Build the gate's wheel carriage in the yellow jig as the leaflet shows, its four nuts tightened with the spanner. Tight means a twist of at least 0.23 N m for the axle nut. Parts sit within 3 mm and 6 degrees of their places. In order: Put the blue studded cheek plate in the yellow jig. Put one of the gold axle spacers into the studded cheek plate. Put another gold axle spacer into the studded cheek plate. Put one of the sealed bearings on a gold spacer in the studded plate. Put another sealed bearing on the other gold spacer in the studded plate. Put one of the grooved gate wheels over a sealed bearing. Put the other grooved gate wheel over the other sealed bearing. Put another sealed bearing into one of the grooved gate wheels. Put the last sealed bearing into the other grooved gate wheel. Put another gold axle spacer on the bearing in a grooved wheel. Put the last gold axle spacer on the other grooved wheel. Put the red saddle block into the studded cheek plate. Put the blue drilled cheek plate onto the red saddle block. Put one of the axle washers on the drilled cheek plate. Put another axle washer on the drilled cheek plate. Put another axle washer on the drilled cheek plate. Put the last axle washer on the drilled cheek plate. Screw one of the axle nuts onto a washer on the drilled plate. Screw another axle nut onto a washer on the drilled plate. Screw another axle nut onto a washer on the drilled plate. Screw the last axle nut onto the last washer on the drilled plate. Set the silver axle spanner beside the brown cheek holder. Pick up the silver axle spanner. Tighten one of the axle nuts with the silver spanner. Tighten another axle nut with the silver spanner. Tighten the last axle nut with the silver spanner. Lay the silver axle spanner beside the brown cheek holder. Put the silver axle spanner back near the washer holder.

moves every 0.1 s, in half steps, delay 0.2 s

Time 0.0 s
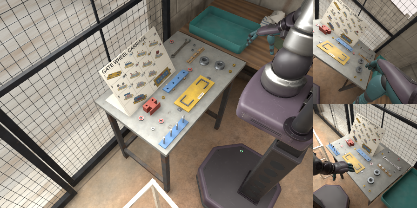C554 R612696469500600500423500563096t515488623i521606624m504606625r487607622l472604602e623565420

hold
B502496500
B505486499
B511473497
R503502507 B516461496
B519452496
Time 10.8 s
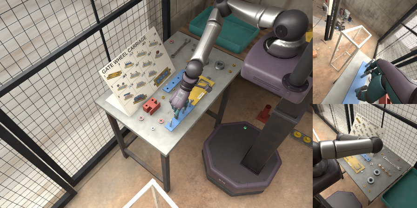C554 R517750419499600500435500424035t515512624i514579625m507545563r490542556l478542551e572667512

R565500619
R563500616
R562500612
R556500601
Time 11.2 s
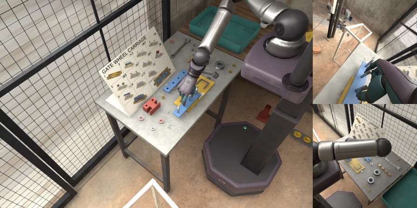C554 R528751440499600500435499424035t515512624i514579626m507545562r490542556l478542551e587655522

R548500587
R535498567
R522496546
R512494526
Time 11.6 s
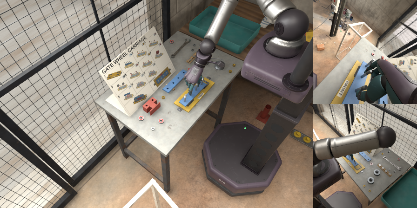C554 R536752455500600500435499424035t515512624i514579626m507545562r490542556l478542551e590635523

R508494512
hold
hold
Rt500522497r500501500
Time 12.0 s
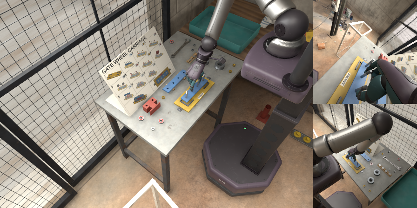C554 R539752462500600500435500424035t515512624i514579626m507545562r490542556l478542551e582623517

hold
hold
hold
R503496496
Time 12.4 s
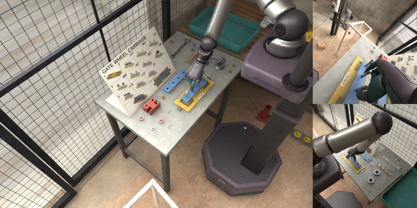C554 R539752462500600500435500424035t515512625i514580626m507545562r490543556l478542551e582623517

hold
hold
hold
R504502499504500501500
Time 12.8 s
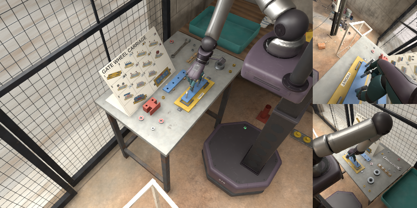C554 R539752462500600500435500424035t514512625i514580626m507545562r490543556l478542551e582623517

R509510497506498501500
R516518489508498503500e642636569
R509510493509500506500
R500498502509502508500e666660539
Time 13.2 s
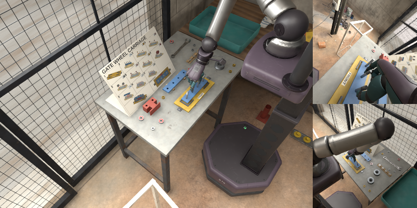C554 R540753461500600502435502424035t514513625i514580626m507545562r490543556l478542551e586627520

R495494505
R494494497
R495494493500500502500
R497498493497500504500
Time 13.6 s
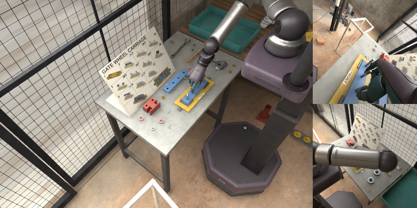C554 R540755461497600506435503424035t514513625i514580626m507545562r490543556l478542551e611651528

R500500498495500505500
R507498497
R509498493
R509496493498500500500
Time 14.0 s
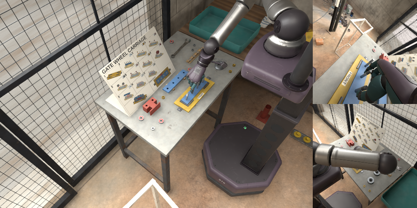C554 R539755461495600505435500424035t514512625i514579626m507545562r490543556l478542551e613654528

R507496495497500495500e490488500
R500498502491500490500e476478500
R495502507488500486500
R492504509488500486500
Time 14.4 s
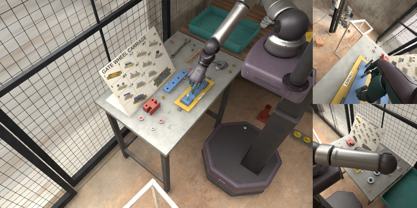C554 R540755460496600503435500424035t514512625i514579626m507545562r490543556l478542551e613653528

R495504505491500490500
R498500502495500495500
R500498500
hold
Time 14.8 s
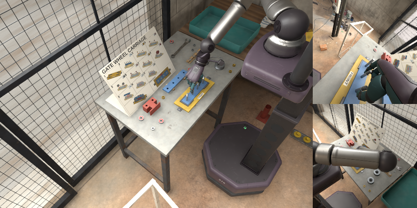C554 R539757461503600497435500424035t514512625i514579626m507545562r490543556l478542551e611653528

hold
R502500500t501516498i502485498
R502494500t501505500i501495500
R502472500t500499500i500501500
R502444498t500497500i500503500
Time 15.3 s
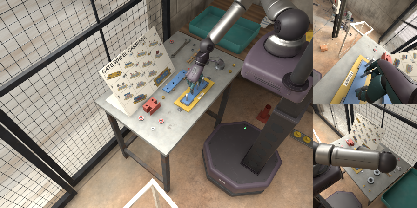C554 R539757461504600496435500424035t514512625i514580626m507545562r490543556l478542551e611654528

R502424498t500495500i500505500
R502424498t501491500i500509500m500499505r500499502l500498504
R502448500t501494500i500507500m500498507r500498506l500499503
R502472498t501497500m500498507r500499504l501498506
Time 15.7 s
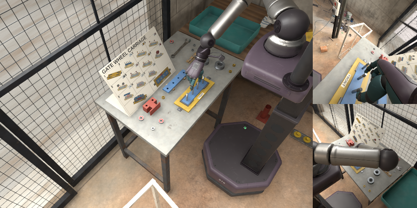C554 R539748462504600496435500424042t514508625i515584626m507545563r490543556l478542551e612648528

Rm500500506l501499503
R500498498t500501500i500499500m500500505r500500502l500500502
Rl500500502
Rr500500502l501499503
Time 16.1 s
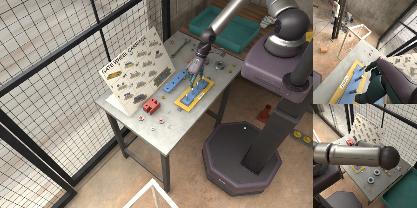C554 R539743461504600496435500424048t515503625i515590626m507543571r490541561l479539556e613643529

Rr500500502
Rl500500501
Rt500499500i500503500r500499501
Rt500494500i500508500r500499501l500501500
Rt500488499i500513499r500499501
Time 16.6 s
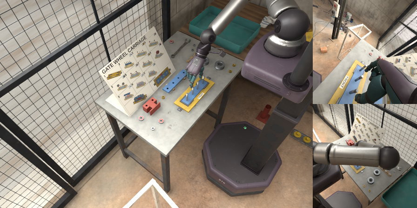C554 R539743461504600496435500424047t515504625i515589626m507543574r490541564l479539559e613643529

Rt501486499i501513498r500500502
Rl500500501
Rt500495499r500500501
hold
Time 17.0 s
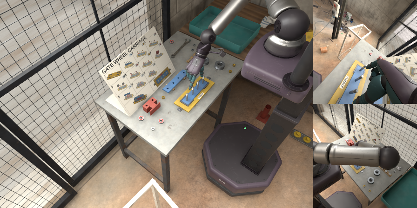C554 R539743461504600496435500424068t515491624i515604624m507543574r490540566l479539559e613643529

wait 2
Re488488498
Re476472496
R500496500t500505501i499495501e470458495
R492482499500506500500t500512501i499489501e461442489
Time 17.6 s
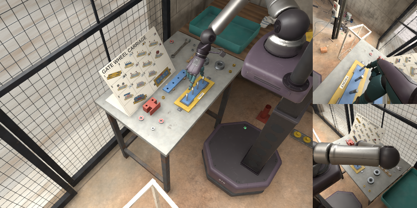C554 R539743461504600496435500424072t515488623i516605624m507543574r490540566l478539560e613643529

R482472497502514500500t500514501i499487501
R466484494502526498500t500512498i500487494
R455504490502534498500t500510492i500487487
R443520490502540500500t501513484i501488483e304380389
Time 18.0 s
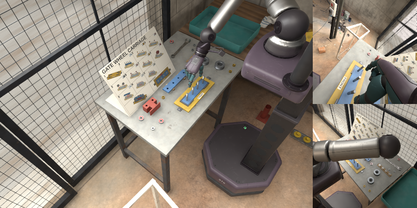C554 R537740461504600497431500427052t515501624i515593625m507543574r490540566l478539560e606633527

R436522493502544502500t501510485i502490488
R432522496504546503500t501511490i502490495
R433524499506546503500t500507497i500499500
R436526497506546503500t500504498i500498499m500500499r500500499l501500499
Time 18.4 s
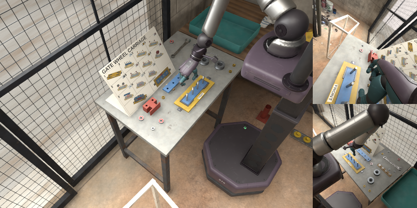C554 R528744460504600496416501446029t516515609i516576608m507543574r490540566l478539560e578615512

R438526497506546503500t500503499i500496500m500500501r499500500l501500500
R440526496506544503500t501502499r499500500
R440526494504544503500t501502500m500500501r500500501
R441528492504544501500t501503500
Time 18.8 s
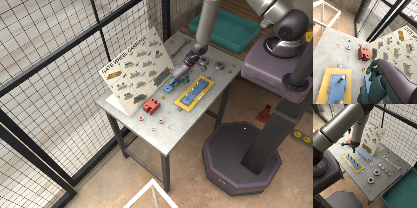C554 R517748459502600497405501467022t516521606i517572607m507543574r490540566l479539559e558612493

R438528493502546500500t500502499i501496498m500500499r500500499l500500499
R438530493504546503500t500502500i500499500r500500499l500499500
R442534494502544502500t500502499i501497499l500500499
R454546494502536502500t500500501i500502501l500500501
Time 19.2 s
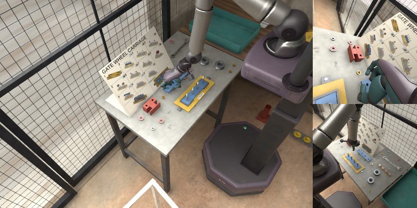C554 R505753458501600499400501497015t517525606i517567607m507543574r490540566l479539559e546615479

R468554497502526500500m500500501
R482544497502514500500
hold
hold
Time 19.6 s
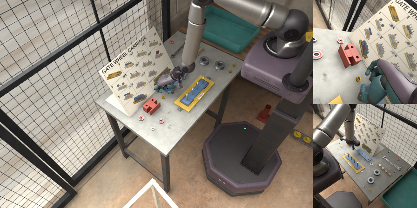C554 R497761457500600500401500517015t517525607i517568608m507543574r490540566l479539560e539622467

hold
Rl500500499
hold
R502502500
R502506500
R500510500
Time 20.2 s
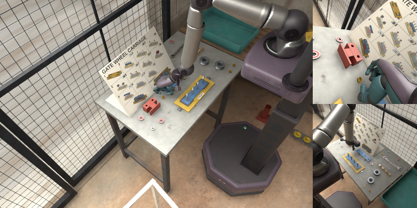C554 R496763457500600500402500519016t517525607i517569608m507543575r490540566l478539559e538625465

R498510500
R496510499
R498510500
R498512498
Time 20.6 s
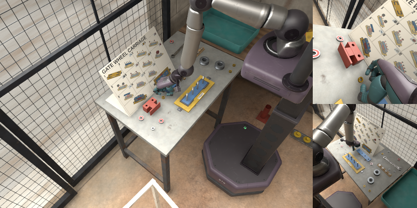C554 R495765457500600500402500518016t517525607i517569608m507543575r490540566l478539559e537627465

R498512498500502502500
R498512500
R500512500
R502512500500500500500
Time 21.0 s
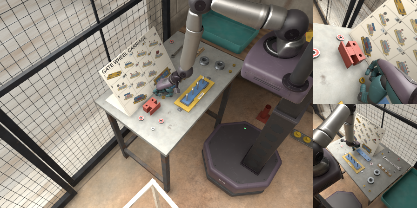C554 R495767457500600500402500519016t517525607i517569608m507543575r490540566l478539559e537629464

R502512500
R502512500
R502510500
R502510500
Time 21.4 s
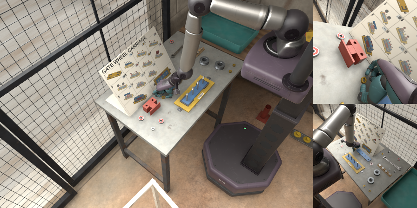C554 R494770457500600500402500519016t517525607i517569608m507543575r490540566l478539559e536631464

R502510500
R502498500
Ri499500501
hold
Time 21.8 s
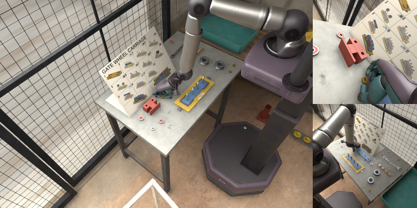C554 R494771457500600500402500519016t517525606i518568607m507543575r490540566l478539559e536633464

R504498499i499501501
hold
hold
R504500501t500504499i500497500
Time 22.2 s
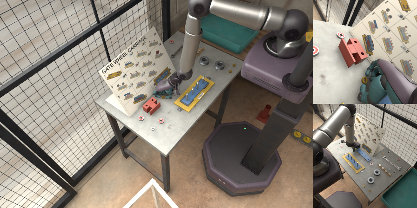C554 R494771457500600500402500519016t517525607i517568608m507543575r490540566l478539559e536633464

R504502501t501505500i501495500
Ri501495500
Rt500503500i500495500
Ri500495500
